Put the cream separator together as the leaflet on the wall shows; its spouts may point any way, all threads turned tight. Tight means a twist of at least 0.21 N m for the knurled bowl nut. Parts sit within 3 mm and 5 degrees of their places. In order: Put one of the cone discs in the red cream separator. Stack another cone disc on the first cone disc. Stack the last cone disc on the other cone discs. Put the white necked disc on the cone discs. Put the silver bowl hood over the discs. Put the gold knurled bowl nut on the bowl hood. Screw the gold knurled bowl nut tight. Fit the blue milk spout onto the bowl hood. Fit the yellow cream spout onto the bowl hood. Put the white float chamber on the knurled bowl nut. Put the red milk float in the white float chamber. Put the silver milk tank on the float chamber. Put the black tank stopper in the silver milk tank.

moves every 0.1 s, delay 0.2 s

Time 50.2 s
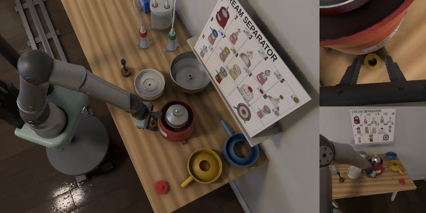C570 R490788335533594493479500402049e409666342

R500500500500500500460
R500500500500500500460
R500500500500500500490
R500500500500500500490
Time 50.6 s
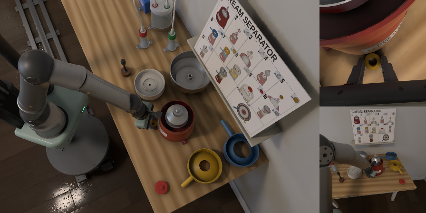C570 R490788335533594493479500402031e409666342

R500500500500500500490
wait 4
R500492500
R500482499e487494493
R499471498500502500500e480491493
R499462497500504500500
R497455497500506500500
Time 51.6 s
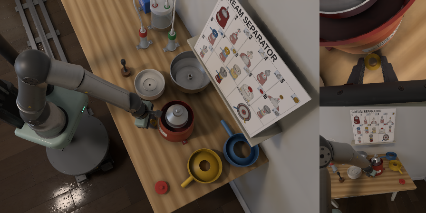C570 R490784335533594493479500402031e406665341

R496450495500507500500
R496448492500507500500
R497449490500507500500
R499450489500507500500
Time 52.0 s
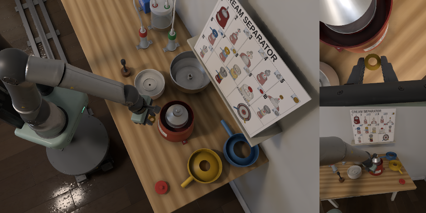C570 R489764333533594490471500404031e393660339

R503451490500506500500
R512457492500506501500
R523466496500506501500
R536479503500506500500
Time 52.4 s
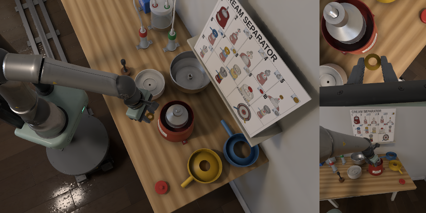C570 R488742328532594487462500408031e384658338

R543490510500506499500
R542498514499506500500
R536501513499505500500
R527503510500503499500
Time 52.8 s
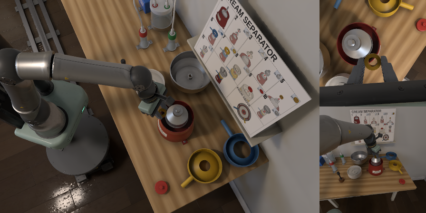C570 R503731329530594484453500412031e396661339

R516504507500502499500
R507502504
hold
hold
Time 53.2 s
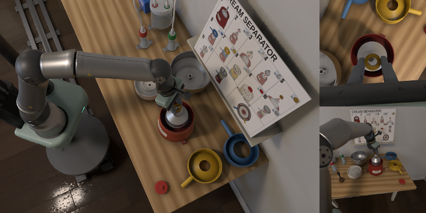C570 R515732334529594482448500415031e408666342

hold
R500505500
R500509499
R501510500
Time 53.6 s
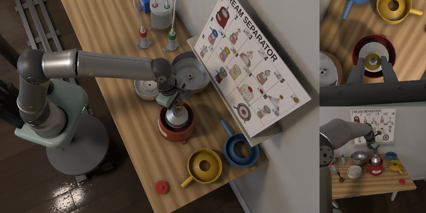C570 R515733335529594482448500415031e408666342

R500508500
R500507500
R500505500
R500503500
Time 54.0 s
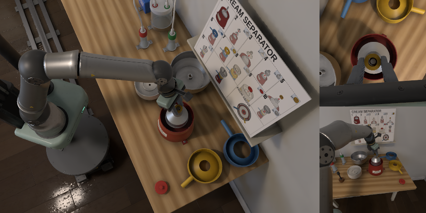C570 R515737334529594482448499415031e409666342

hold
hold
R500501500501500500519
hold
hold
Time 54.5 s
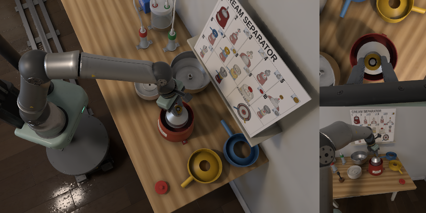C570 R515738334529594482448499415031e409666342

hold
R500500501501500503500
R500500501505499508500
R501501500507498512500
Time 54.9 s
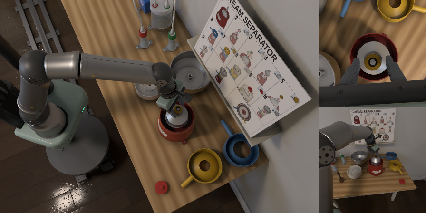C570 R515738334529594482448500415050e409666342

R500501499508498513500
R500501500508499513500e523514496
R500500500508499512500
R500501501506499510500
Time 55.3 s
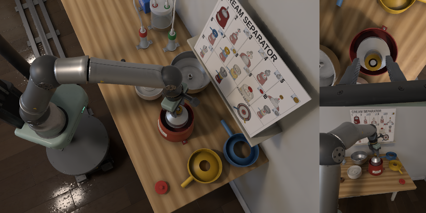C570 R515738334514599492450500414050e417670339

R500501499503499505500
R500500500501499501460
R500499500500500500460
R500500500500500500460
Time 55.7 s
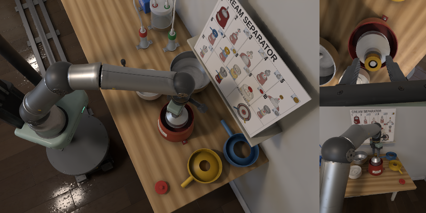C570 R515739334500600500451500413050e425675337

hold
R500500500500500499460
R500500500500500499490
R500500500500500500490
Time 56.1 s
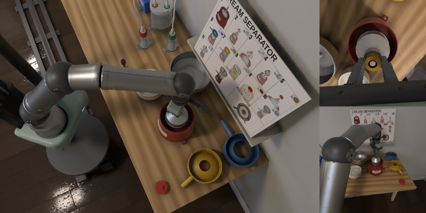C570 R515739334500600501451500413032e425675337

R500500500500500500490
hold
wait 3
R501500500500524500500
R501500500500547500500
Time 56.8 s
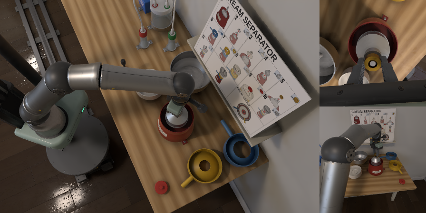C570 R515739334500600500451500413031e425675337

R501500500500554500500
R501500500500554500500
R501500500500554500500
R501500500500554500500e502502512
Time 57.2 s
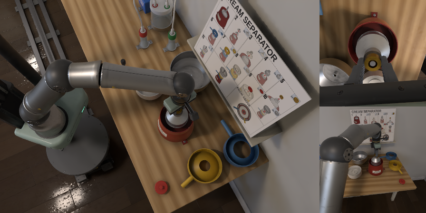C570 R515739334500600500418500443031e425675340

R501500500500555500500
R501500500500555500500
R501500500500555500500
R501500500500555500500
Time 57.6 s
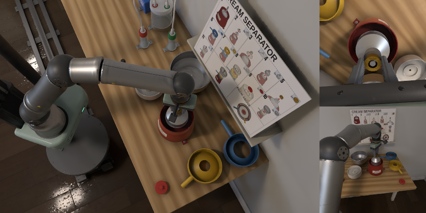C570 R515739334500600500406500533031e425676344

R501500500500554500500
R501500500500554500500e503504512
R501500500500555500500
R501500500500555500500
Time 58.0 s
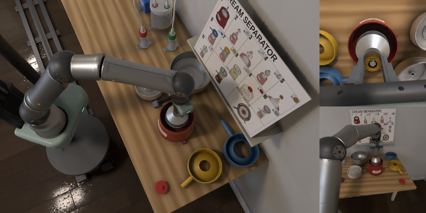C570 R515739334500600500461500592031e426677348

R501500500500555500500
R501500500500555500500
R501500500500554499500
R501500500500554499500e503505513
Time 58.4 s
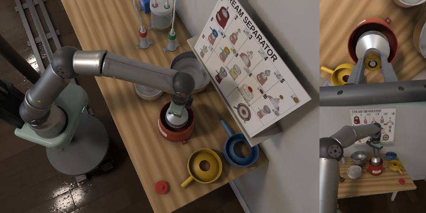C570 R515739334500600500543500590031e427678353

R501500500500554500500
R501500500500555500500
R501500500500555499500
R501500500500554499500
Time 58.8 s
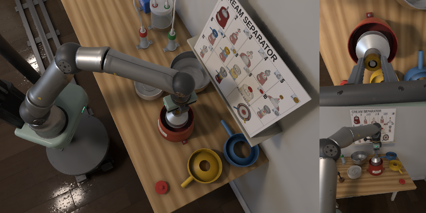C570 R515739334500600500596500529031e428680358

R501500500500554500500e504508513
R501500500500554500500
R501500500500554500500
R501500500500554500500
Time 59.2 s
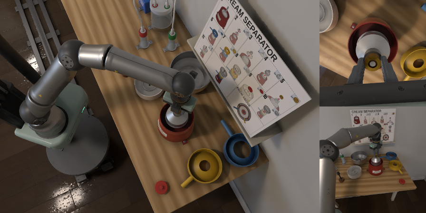C570 R515739334500600500585500448031e429683362

R501500500500554500500
R501500500500550500511e505510512
R501500500500531500500
R500500500500511500500
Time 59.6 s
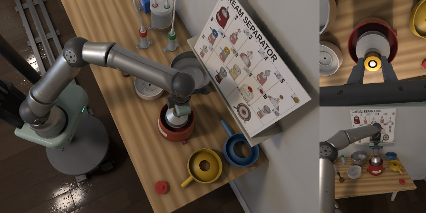C570 R515739334500600500518500402031e431686367

hold
hold
hold
hold
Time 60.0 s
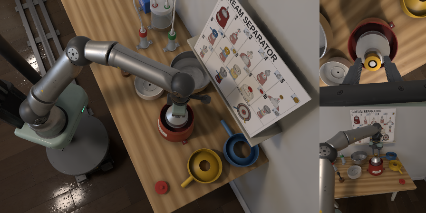C570 R515739334500600500490500400042e432688369

R500500500500476500500
R500500500500453500500
R500499499500447500500
R500500500500446500500
R500500500500446499500e496494492
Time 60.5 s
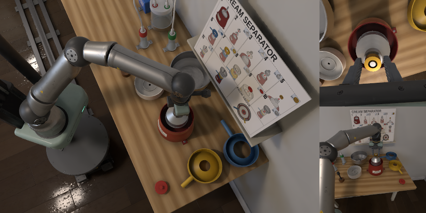C570 R515739334500600500526500403042e431686367

R500500500500446500500
R500500500499446500500
R500499500500446500500
R500499500500446500500
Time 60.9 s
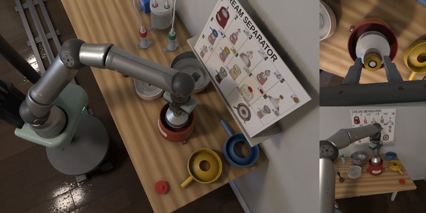C570 R515739334500600500589500454042e429683362

R501501500500446500500
R500500500500446500500
R500500500500446500500e498496491
R500499500500446500500
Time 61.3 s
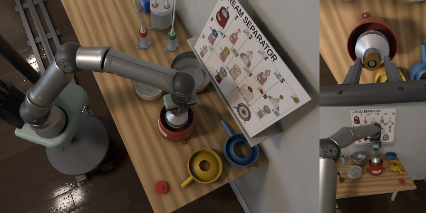C570 R515739334500600500593500536042e428680357

R500500501500446500500
R500500499500446500500
R499500500500446500500
R500500500500446500500
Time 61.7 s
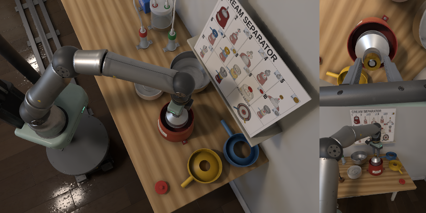C570 R515739334500600500536500593042e426678352

R500500500500446500500e500499493
R500500500500446500500
R500500500500446500500
R500500499500446500500
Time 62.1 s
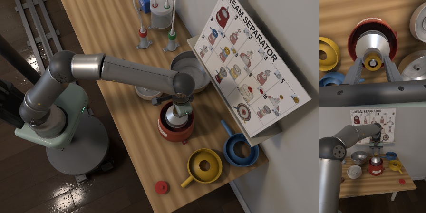C570 R515739334500600500455500589042e426677348

R500500500500450500500
R500500500500469500500
R500500500
hold
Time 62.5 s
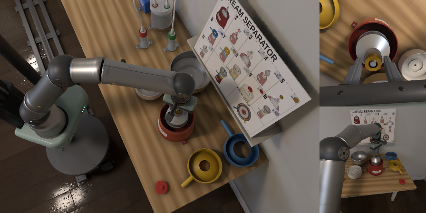C570 R515739334500600500404500529042e425676343

R500500501500500499460
R500500500500500500460
R501500500500500500469
hold
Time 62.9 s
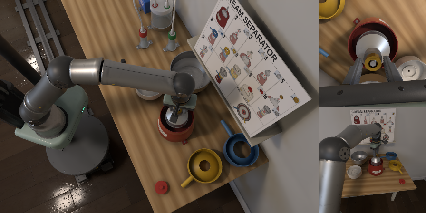C570 R515739334500600500402500520031e425676343

R501500500500504500500
R501500500500524500500
R501500500500544500500
R501500500500553500500e501501513
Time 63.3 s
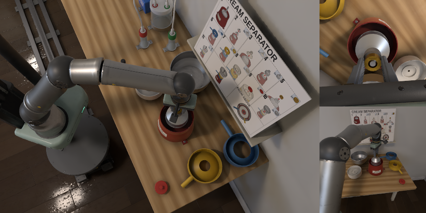C570 R515739334500600500402500522031e425676343

R501500500500555500500
R501500500500555500500
R501500500500555500500
R501500500500555500500
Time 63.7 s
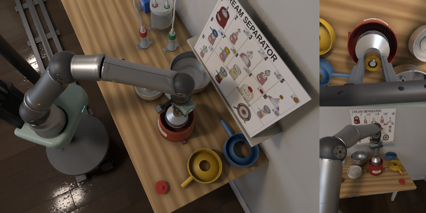C570 R515739334500600500443500582031e426676347

R501500500500555500500
R501500500500555500500e502505512
R501500500500555500500
R501500500500555500500
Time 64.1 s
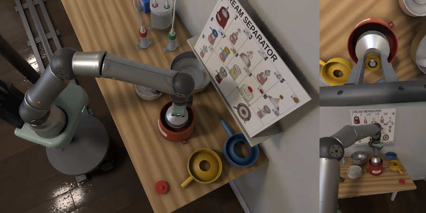C570 R515739334500600500523500597031e426677351

R501500500500555500500
R501500500500555500500
R501500500500555500500e504507514
R501500500500555500500
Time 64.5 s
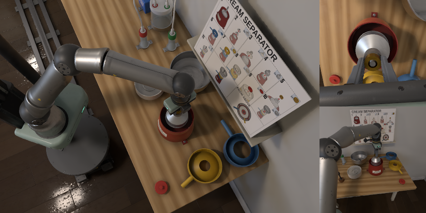C570 R515739334500600500588500548031e427679356

R501500500500555500500
R501500500500555500500
R501500500500555500500
R501500500500555500500
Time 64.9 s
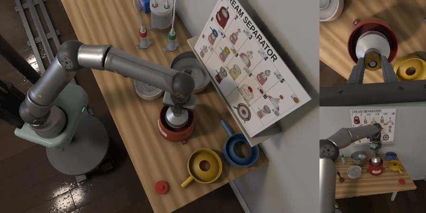C570 R515739334500600500597500477031e429682361

R501500500500555500500e506511513
R501500500500555500500
R501500500500551500511
R501500500500532500500
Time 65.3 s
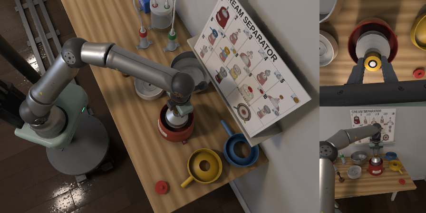C570 R515739334500600500539500408031e431686366

hold
R500500500500502500500
R500500500
hold
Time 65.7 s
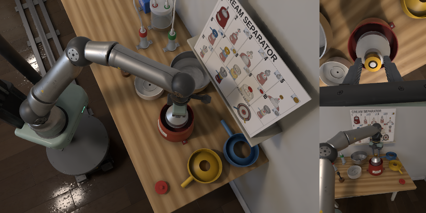C570 R515739334500600500491500400042e432688369

hold
R500500500500477500500
R500500500500454500500
R499499500500446500500
R500500500500446500500e496493492
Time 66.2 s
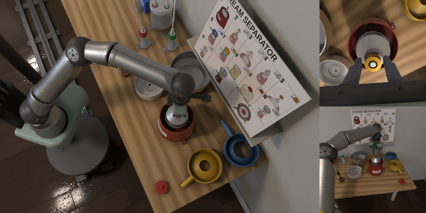C570 R515739334500600500505500400042e432687368

R500500500500446500500
R500500500500446500500
R500499499500446499500
R500500500500446500500
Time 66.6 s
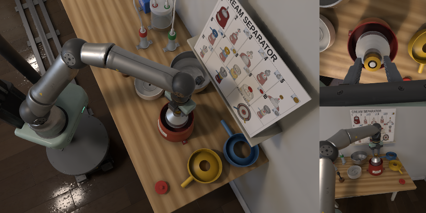C570 R515739335500600500577500437042e430684363

R500500500500446500500
R500500500500446500500e498496491
R499500500500446500500
R500500500500446500500
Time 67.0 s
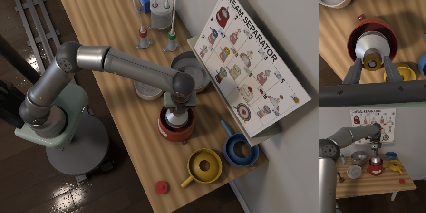C570 R515739334500600500599500515042e428680358

R500499500500446500500
R501500500500446500500
R500500500500446500500
R500500500500446500500e498497493
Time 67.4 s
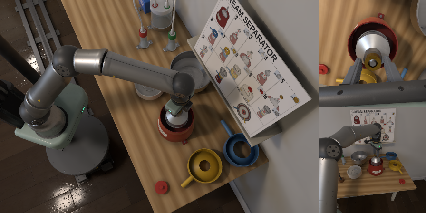C570 R515739334500600500555500584042e427678353

R500500500500446500500
R500501500500446500500
R500500499500446500500
R500500501500446500500
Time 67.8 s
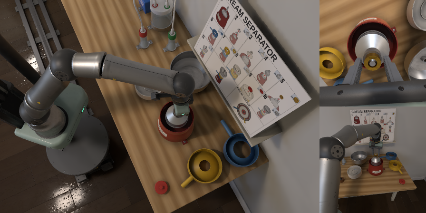C570 R515739335500600500475500597042e426677349

R500500500500446500500
R500499500500450500500
R500500500500469500500e499499498
hold
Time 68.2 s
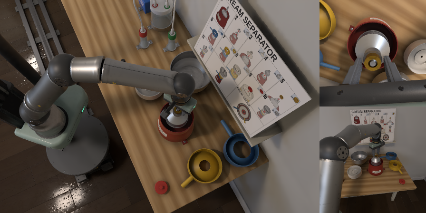C570 R515739334500600500411500546042e426676344

R500500501500499499500
R500500500500500500460
R500500500500500500460
R500501500500500500460
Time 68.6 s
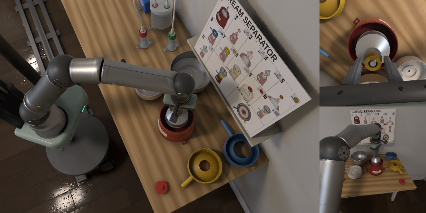C570 R515739334500600500402500520042e425676344

R501500499500500500490
R501500499500504500490
R501501499500524500490
R500501500500544500500
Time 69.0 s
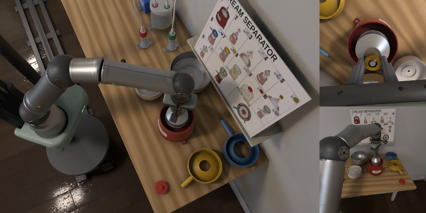C570 R515739335500600500402500519031e425676343

R500501500500553500500
R500501500500554500500
R500501500500554500500
R500501500500554500500e503504513
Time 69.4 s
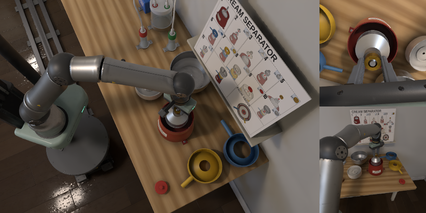C570 R515739334500600500427500569031e425676346

R500501500500555500500
R500501500500555500500
R500501500500554500500
R500501500500554500500
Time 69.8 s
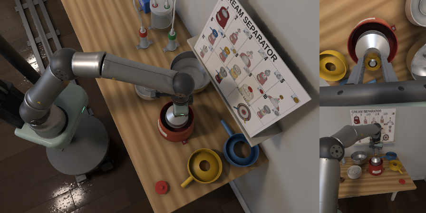C570 R515739334500600500503500600031e426677351

R500501500500554500500
R500501500501554500500e504506513
R500501501501554500500
R500501501500554500500
